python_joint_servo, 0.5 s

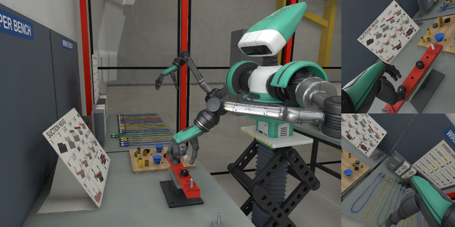R joints 13 58 40 114 67 -108 2, 377 -480 305, 0 0 -100, 100 0 0, 96, tips 15 -12 123, 21 106 124, 4 106 125, -13 107 122, -28 104 102. L joints 66 73 -69 123 62 -57 32, 465 217 129, 0 0 -100, -93 36 0, 37, tips 15 -21 124, 23 -73 125, 6 -73 125, -10 -40 66, -21 -39 59. Torso joints 310. Base. Camera 687 1006 463, -21 -96 -20, -98 22 1
right.servo_j([0.233, 1.016, 0.696, 1.988, 1.165, -1.883, 0.030])
right.gripper.move(0.096)
right.move_thumb(0.015, -0.012, 0.123)
right.move_index(0.021, 0.106, 0.124)
right.move_middle(0.004, 0.106, 0.125)
right.move_ring(-0.013, 0.107, 0.122)
right.move_little(-0.028, 0.104, 0.102)
left.servo_j([1.159, 1.282, -1.197, 2.143, 1.087, -1.001, 0.562])
left.gripper.move(0.037)
left.move_thumb(0.015, -0.021, 0.124)
left.move_index(0.023, -0.073, 0.125)
left.move_middle(0.006, -0.073, 0.125)
left.move_ring(-0.010, -0.040, 0.066)
left.move_little(-0.021, -0.039, 0.059)
torso.move(0.310)
base.move(0.000, 0.000, 0.000)

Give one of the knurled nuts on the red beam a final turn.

left.servo_j([1.134, 1.317, -1.202, 2.132, 1.078, -0.964, 0.561])
left.gripper.move(0.040)
left.move_thumb(0.015, -0.019, 0.124)
left.move_index(0.023, -0.074, 0.125)
left.move_middle(0.006, -0.074, 0.125)
